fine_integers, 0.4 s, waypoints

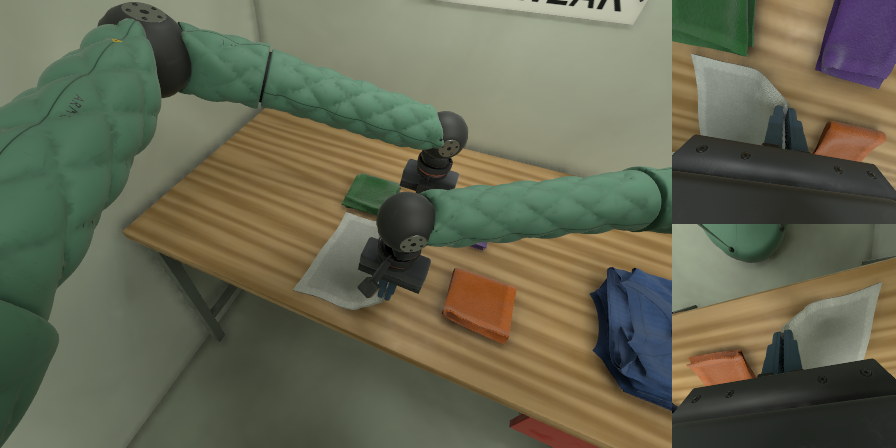R 466 -99 925, 2 4 -100, 42 91 4, 3. L 686 -201 925, 2 3 -100, -42 -91 -4, 6. Base. Head 0 48. Camera 144 -4 1492, 66 0 -75, 0 -100 0
46606,-9931,92538,6720,30594,622,284,68570,-20129,92546,-30320,6674,-134,570,0,0,0,-17,8388

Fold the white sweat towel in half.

46490,-9856,92519,6725,30593,615,27,68449,-20040,92394,-30305,6678,-134,705,0,0,0,-19,8388
